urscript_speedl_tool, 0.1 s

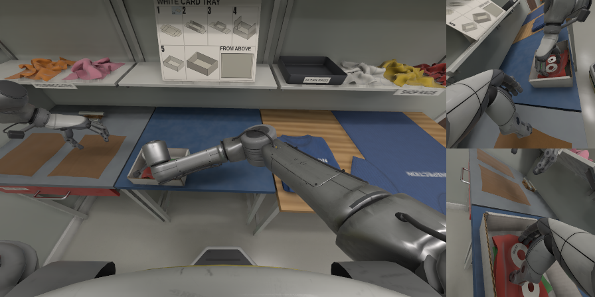R -315 596 378, -2 100 2, -71 -3 70, 72, tips 11 7 134, 25 94 135, 7 95 135, -11 94 131. L -537 459 413, 0 100 0, -82 0 -58, 75, tips 11 -6 134, 25 -96 135, 7 -97 135, -11 -97 132. Base. Head 0 50. Camera 630, 0 77 64, 100 0 0

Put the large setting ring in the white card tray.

speedl(in_tool([0.001, 0.001, -0.071, 0.00, 0.00, 0.00]), a=5) # right
rq_move(79) # right
set_thumb([0.000, 0.000, 0.000]) # right
set_index([0.000, 0.000, 0.000]) # right
set_middle([0.000, 0.000, 0.000]) # right
set_ring([0.000, 0.000, 0.000]) # right
speedl(in_tool([0.000, 0.000, 0.000, 0.00, 0.00, 0.00]), a=5) # left
rq_move(72) # left
set_thumb([0.000, 0.000, 0.000]) # left
set_index([0.000, 0.000, 0.000]) # left
set_middle([0.000, 0.000, 0.000]) # left
set_ring([0.000, 0.000, 0.000]) # left
set_base([0.000, 0.000, 0.00])
set_head([0.00, 0.00])
